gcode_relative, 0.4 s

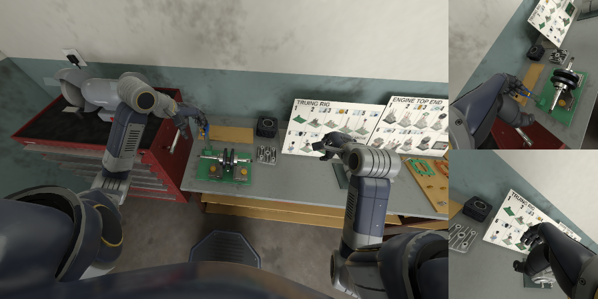R 463 -333 259, 22 -7 -97, 94 -25 23, 47, tips 15 16 124, 22 78 125, 4 78 126, -13 78 122, -28 80 109. L 469 163 307, 0 0 -100, -82 57 0, 60, tips 15 -9 124, 21 -84 125, 4 -84 125, -12 -84 122, -27 -87 109. Base. Camera 105 8 730, 56 6 -82, 11 -99 0

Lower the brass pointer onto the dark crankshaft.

T2 G91 G1 X-30.2 Y0.1 Z-20.1 A0.0 B0.0 C0.0 S59.9
